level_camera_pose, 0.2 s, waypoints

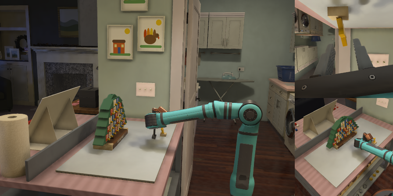R 96 547 1833, 27 40 87, -96 21 20, 35. Base. Camera 638, 0 19 98, 100 -2 0
R524637708527540587404521520035 B500500500

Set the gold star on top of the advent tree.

R526641714527540587404521520020
